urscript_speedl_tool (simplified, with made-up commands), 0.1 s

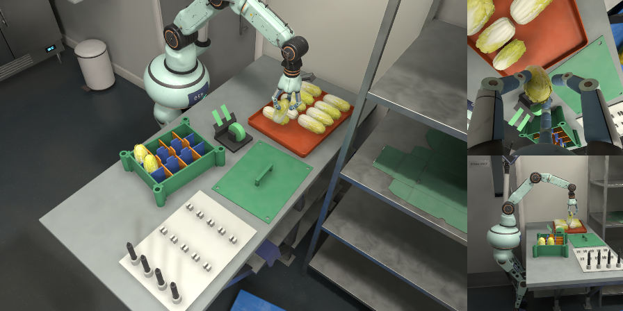R 220 961 1147, 0 100 -1, -27 -1 -96, 43, tips 0 -34 146, 18 10 143, -28 19 147. Base. Camera 1152, 0 74 67, 100 -1 0

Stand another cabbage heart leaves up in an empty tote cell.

speedl(in_tool([-0.094, 0.113, -0.163, -0.04, 0.02, 0.07]), a=5)
rq_move(204)
set_thumb([0.000, 0.000, 0.000])
set_index([0.000, 0.000, 0.000])
set_middle([0.000, 0.000, 0.000])
set_base([0.000, 0.000, 0.00])
